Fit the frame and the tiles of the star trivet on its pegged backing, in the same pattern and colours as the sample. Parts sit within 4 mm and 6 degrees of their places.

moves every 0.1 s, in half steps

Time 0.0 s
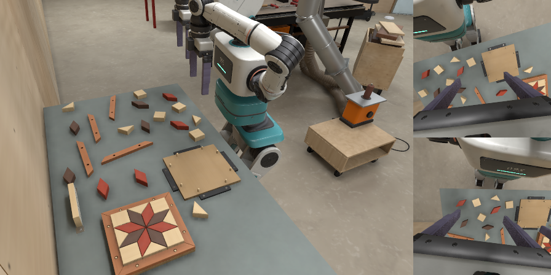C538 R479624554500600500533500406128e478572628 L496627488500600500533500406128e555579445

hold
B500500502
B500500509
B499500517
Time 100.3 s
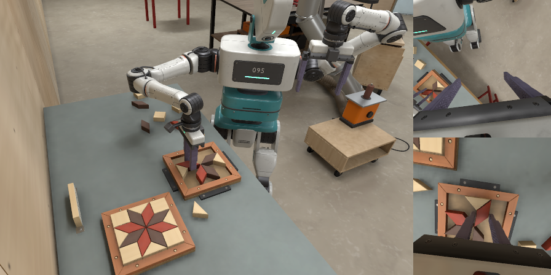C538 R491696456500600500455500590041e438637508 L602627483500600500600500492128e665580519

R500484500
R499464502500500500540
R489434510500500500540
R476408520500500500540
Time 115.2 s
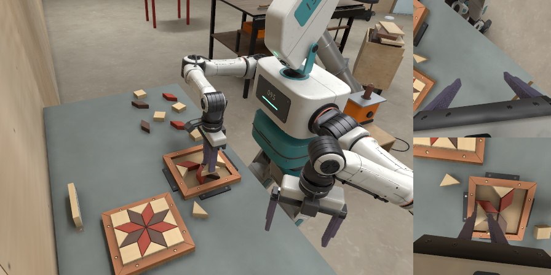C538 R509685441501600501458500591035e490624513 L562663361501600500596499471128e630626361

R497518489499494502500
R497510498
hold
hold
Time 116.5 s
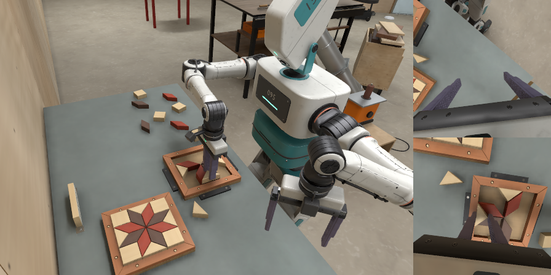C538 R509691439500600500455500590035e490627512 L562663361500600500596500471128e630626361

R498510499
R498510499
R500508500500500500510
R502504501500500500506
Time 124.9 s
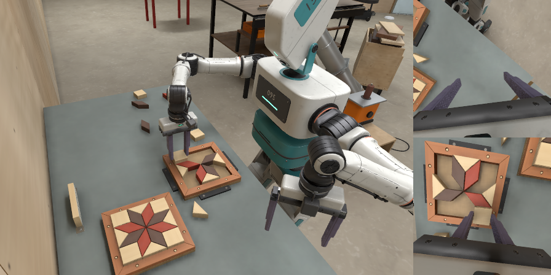C538 R480692462500600500411500455050e483631537 L562663361500600500596500471128e630626361

R500512500
R500510500
R500510500
R500510500
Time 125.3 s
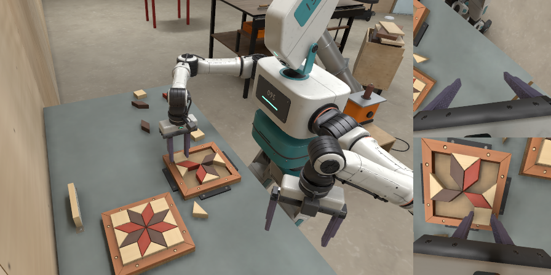C538 R480694462500600500411500455050e483633537 L562663361500600500596500471128e630626361

R500510500
R500506500
R500504500500500500510
R500504500500500500506
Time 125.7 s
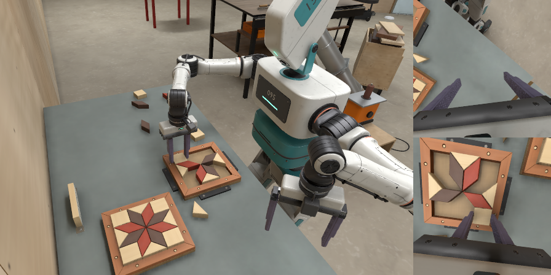C538 R480695462500600500411500455050e483633537 L562663361500600500596500471128e630626361

hold
hold
hold
hold
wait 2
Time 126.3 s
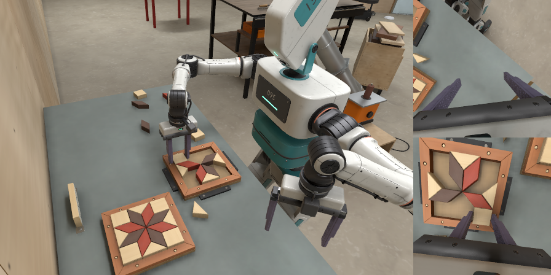C538 R480696462500600500411500455056e483633537 L562663361500600500596500471128e630626361

R500486500
R501470503500500500511
R498460518500498500500
R496460537500496500500
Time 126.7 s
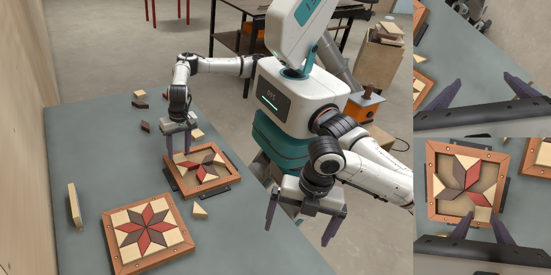C538 R480690464500600500411500455059e483631539 L562663361500600500596500471128e630626361

R495476568500492500500
R491492598500490500500
R490498621500488500500
R489500635501486498500e525498626
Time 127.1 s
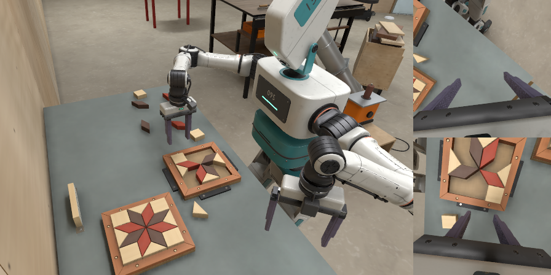C538 R478687484499600499415499448067e484630559 L562663361500600500596500471128e630626361

R489500639503484499500
R489500639503484499500
R491500640501486498500
R489502642501486498500
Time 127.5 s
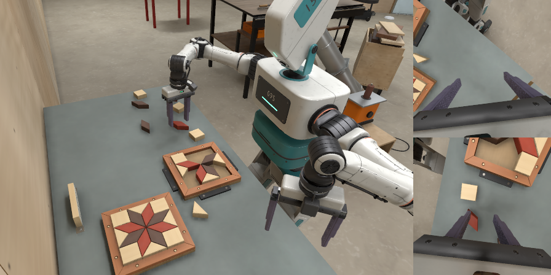C538 R475687515500600499421499439067e495632587 L562663361500600500596500471128e630627361

R489500639503484499500
R490500637503484499500
R489500632503486499500
R489502623503488499500
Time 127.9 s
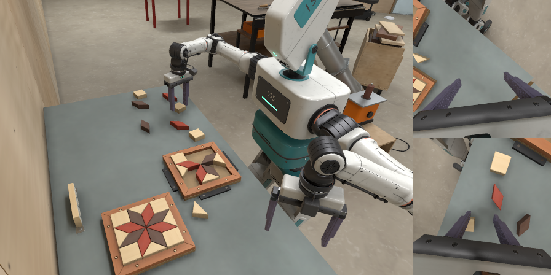C538 R473687546500600499429499430067e514634608 L562663361500600500596500471128e630627361

R491508594503490499500
R493516564502494501500
R496518533
R500516512
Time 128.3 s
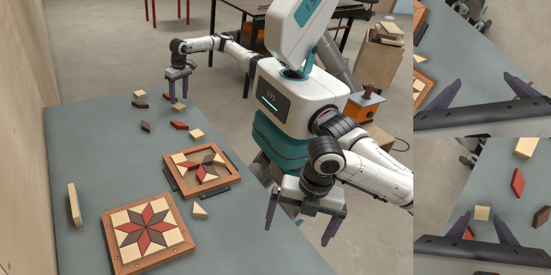C538 R472689561500600500433499426067e524634614 L562663361500600500596500471128e630627361

R499510502501498498500
hold
R500500500500500500500
hold
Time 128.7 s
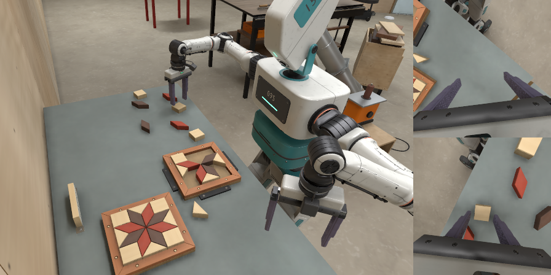C538 R471691561500600500433500426067e524634614 L562663361500600500596500471128e630627361

R500502500
R501512498
R501522498
R500526500
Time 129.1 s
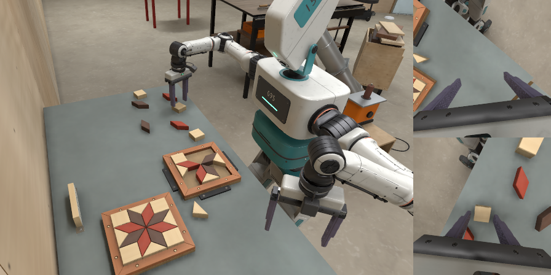C538 R472693561500600500433500426067e524634614 L562663361500600500596500471128e630627361

R500526500
R500520500
R500514500
hold
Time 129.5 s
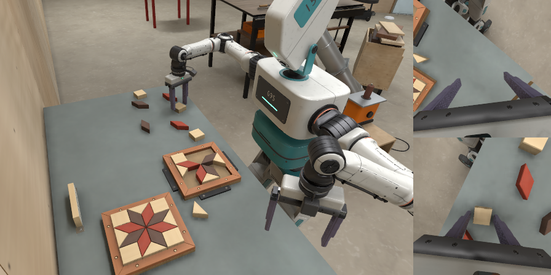C538 R472698561500600500433500426067e525635614 L562663361500600500596500471128e630627361

hold
R500500500500498500473
hold
R498500499500500500500
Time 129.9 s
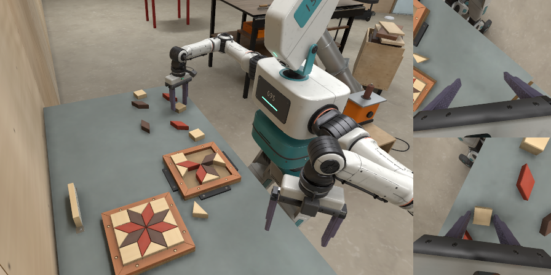C538 R472698561500600500434500425067e525635614 L562663361500600500596500471128e630627361

hold
R500500500
hold
hold
hold
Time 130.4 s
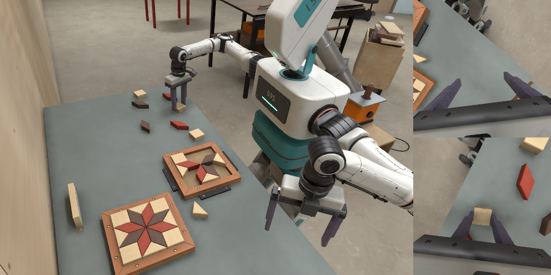C538 R471698561500600500434500425050e524635614 L562663361500600500596500471128e630627361

R500484500
R501466498
R503444492
R506432483500502500500
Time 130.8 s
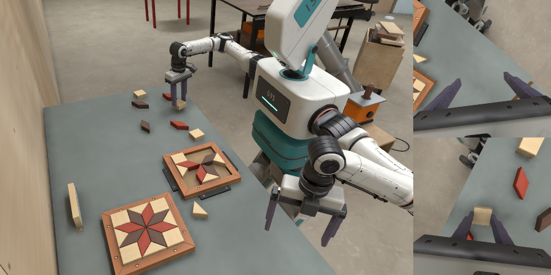C538 R472691560500600500434500425050e524634614 L562663361500600500596500471128e630627361

R513450456500506500500e473490483
R524476428500510500500e460490473
R534492401500512500500e444490461
R541498382500514500500e430490447
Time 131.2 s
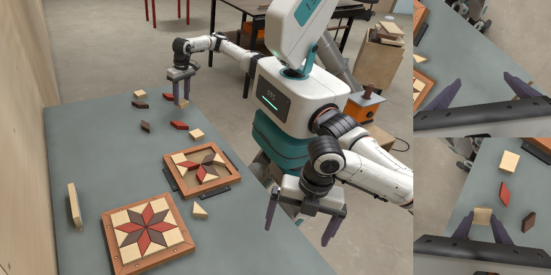C538 R477684545499600500429500430050e515632608 L562663361500600500596499471128e630626361

R547498371498516499500
R551500369498516499500
R553500370498516499500
R554500371498516499500
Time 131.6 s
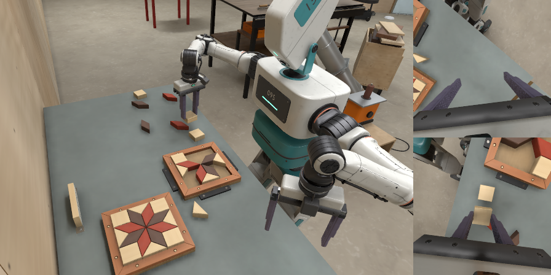C538 R488683517499600501421500439050e496630589 L562663361501600500596499471128e630626361

R558500373496516500500e439482382
R559500374496518500500
R558500381498516499500 L500500500
R553502392498514499500
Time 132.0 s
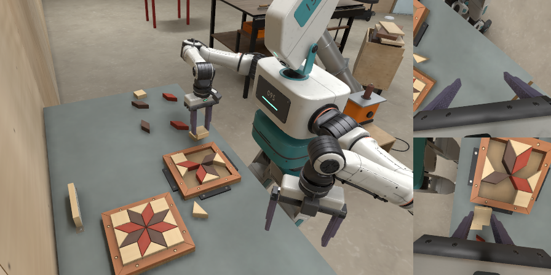C538 R501684490500600501414500449050e484627561 L562663361501600500596499471128e630626361

R540510417497512501500
R528518444497508501500
R514522471
R505520489498502499500
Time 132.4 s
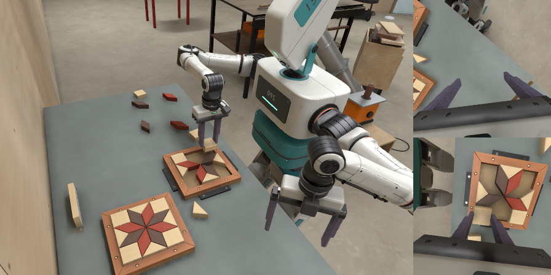C538 R508687476499600501411500455050e483627546 L562663361501600500596499471128e630626361

hold
R500502500
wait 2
R500500500
R500502500
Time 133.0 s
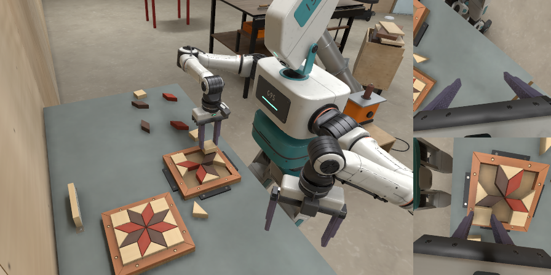C538 R508688476500600500411500455050e483628546 L562663361500600500596500471128e630627361

R500506500
R500508500
R500510500
R500512500
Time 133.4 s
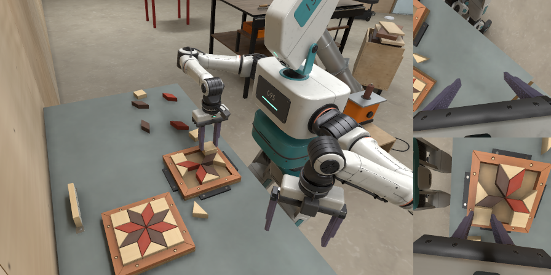C538 R508690476500600500411500455050e483629546 L562663361500600500596500471128e630627361

R500512500
R500510500
R500510500
R500510500
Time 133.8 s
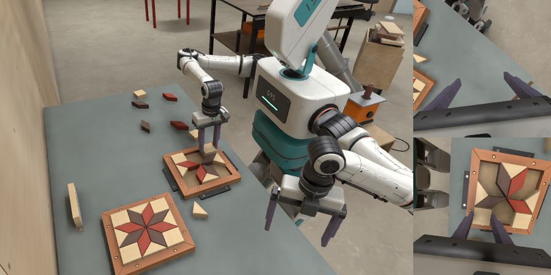C538 R508693476500600500411500455050e482630546 L562663361500600500596500471128e630627361

R500510500
R500510500
R500510500
R500508500
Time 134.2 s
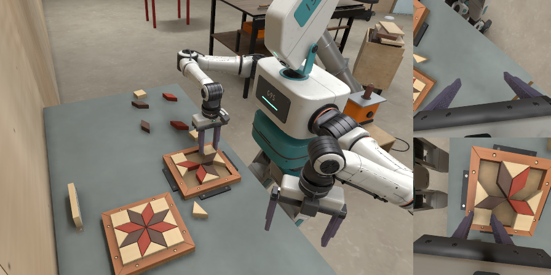C538 R508695476500600500411500455050e482632546 L562663361500600500596500471128e630627361

R500504500500500500510
R500504500500500500506
hold
hold
hold
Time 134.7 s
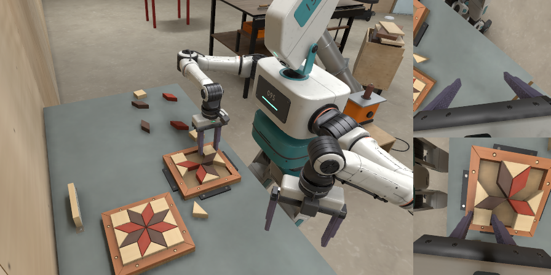C538 R508696476500600500411500455056e482632546 L562663361500600500596500471128e630627361

hold
hold
hold
R500486500
R499472502500498500511
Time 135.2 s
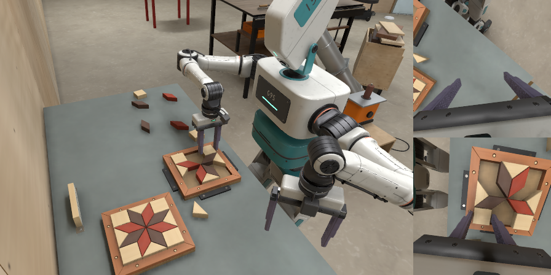C538 R508694476500600500411500455056e482631546 L562663361500600500596500471128e630627361

R493466515
R487468532500496500500
R477480559500492500500e507486568
R467494583500488500500
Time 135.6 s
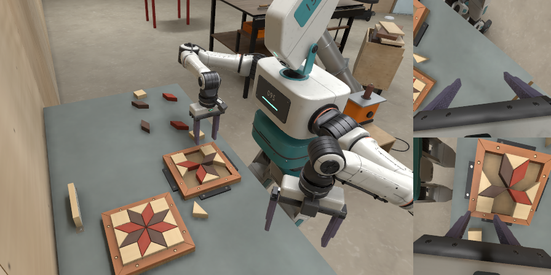C538 R504688486499600500413499451067e483628555 L562663361500600500596500471128e630627361

R459500600501486498500
R459502604501484498500
R467506583500488500500
R478510557502492501500
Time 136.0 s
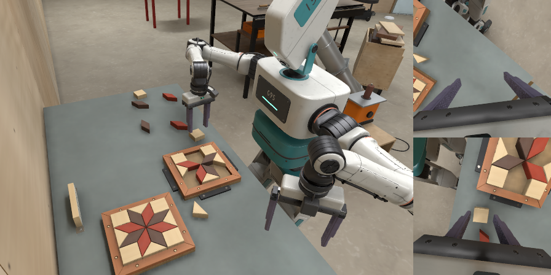C538 R496689506500600499418500442067e490631579 L562663361500600500596500471128e630627361

R488512528
R495510508
R499506502
hold
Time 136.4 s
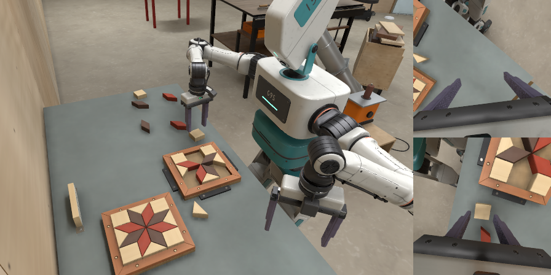C538 R495691508500600500419500441067e492632583 L562663361500600500596500471128e630627361

hold
R497512501
R496524502
R499528502
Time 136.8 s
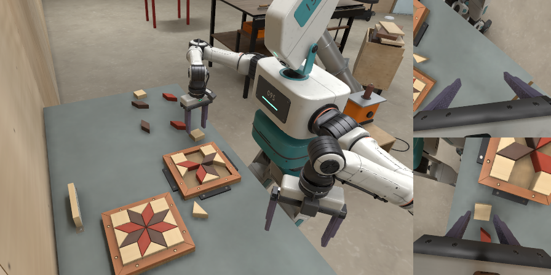C538 R494694508500600500419500442067e492633583 L562663361500600500596500471128e630627361

R500526500
R500520500
R500514500
hold
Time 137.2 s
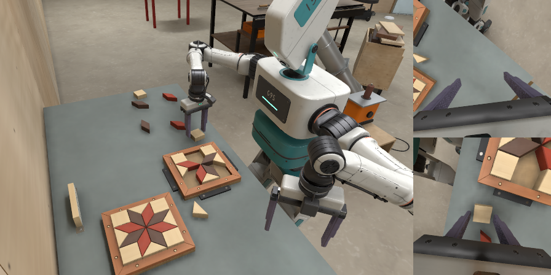C538 R494698508500600500419500442067e492635583 L562663361500600500596500471128e630627361

hold
R500500500500500500473
hold
hold
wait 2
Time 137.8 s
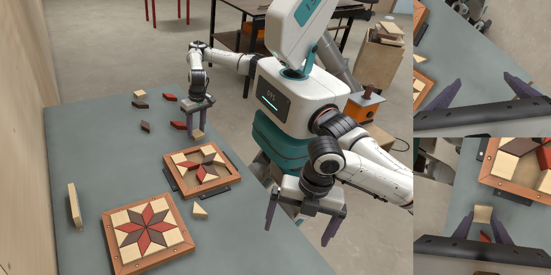C538 R494698508500600500419500442051e492635583 L562663361500600500596500471128e630627361

hold
hold
hold
R500484500
R500464500500498500500
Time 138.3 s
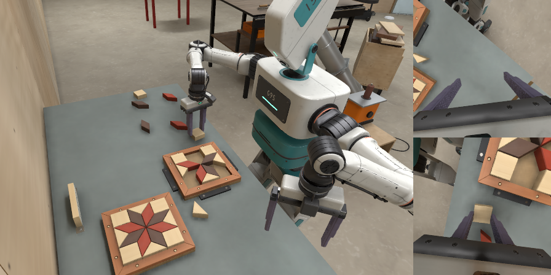C538 R495696509500600500419500441050e492635583 L562663361500600500596500471128e630627361

R501444494500496500500
R505434484500490500500e490464478
R516450463500476500500
R526474439500460500500
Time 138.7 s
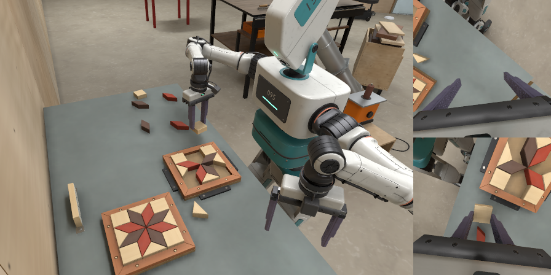C538 R497684502500600500428500431050e490629578 L562663361500600500596500471128e630626361

R534492415500446500500
R542498399500434500500
R546500392500428500500
R546500392500428500500
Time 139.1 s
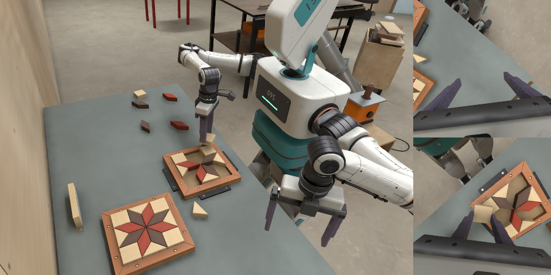C538 R506684480500600501471501404050e483627553 L562663361501600500596499471128e630626361

R546500392498428499500e500494380
R546500392498430499500e509492388
R544500395497432501500
R539502404497438501500
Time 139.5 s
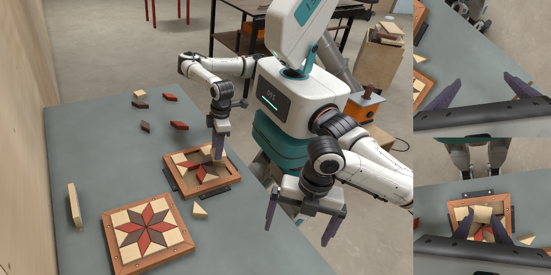C538 R517684457500600501525501403050e485626527 L562663361501600500596499471128e630626361

R530510425498452499500
R520520449498466499500
R510522473497482501500
R503518492
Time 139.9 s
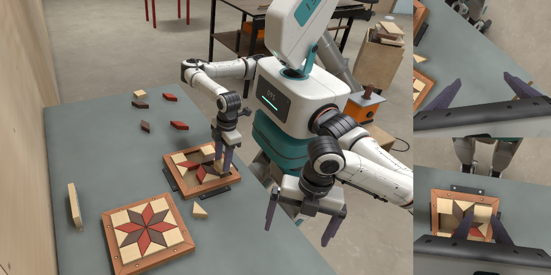C538 R521688447500600500545500411050e489628515 L562663361501600500596499471128e630626361

R500510500
hold
R500500500
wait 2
R500502500
R498504499
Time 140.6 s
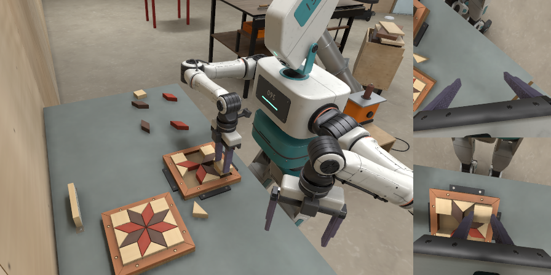C538 R521689447500600500545500411050e489629515 L562663361500600500596500471128e630626361

R498508499
R500510500
R500510500
R500510500500502500500
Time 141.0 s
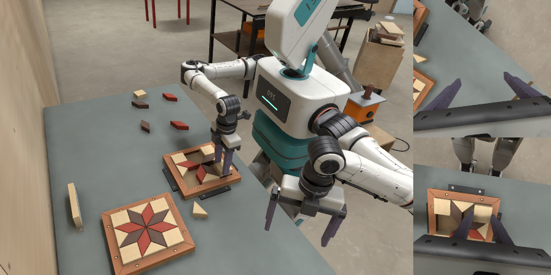C538 R520691447500600500545500411050e489630515 L562663361500600500596500471128e630626361

R500510500
R500512500
R500512500
R500510500
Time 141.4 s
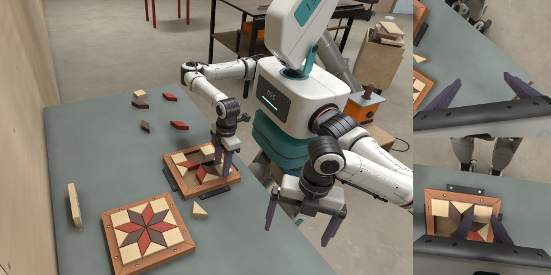C538 R520693447500600500544500410050e489631515 L562663361500600500596500471128e630626361

R500510500
R500510500
R500508500
R500506500500500500510
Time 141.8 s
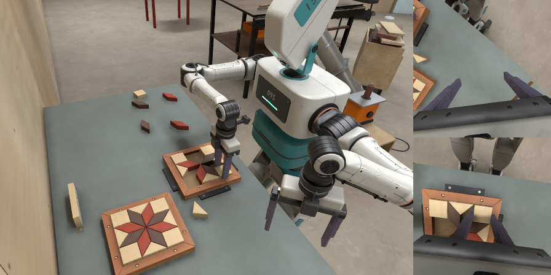C538 R520695447500600500544500410050e488632515 L562663361500600500596500471128e630626361

R500504500500500500506
hold
hold
hold
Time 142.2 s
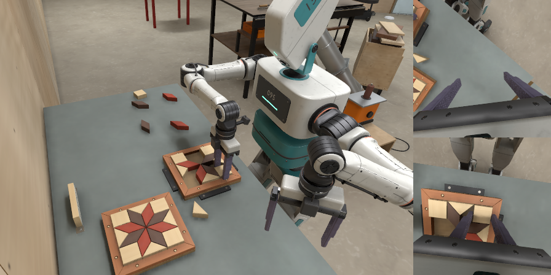C538 R520696447500600500544500410056e488633515 L562663361500600500596500471128e630626361

hold
R500500500
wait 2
R500486500
R499470502500500500511
R492460514500504500500
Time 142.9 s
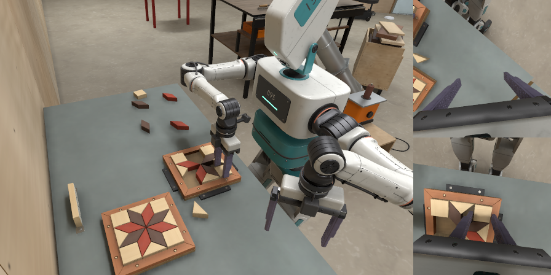C538 R520693447500600500544500410056e489631515 L562663361500600500596500471128e630626361

R479460530500508500500
R459474555500514500500
R445492577500522500500
R433500597501528498500
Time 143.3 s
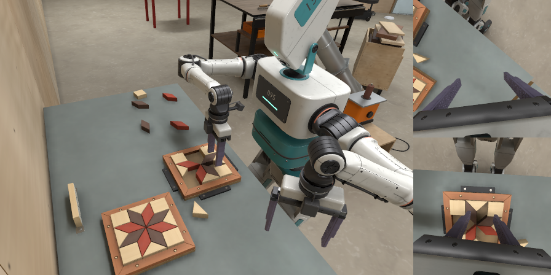C538 R512687459500600499534500406067e484629528 L562663361500600500596500471128e630626361

R423500608501530498500
R420500613502530501500
R421500611502530501500
R420500610503530499500
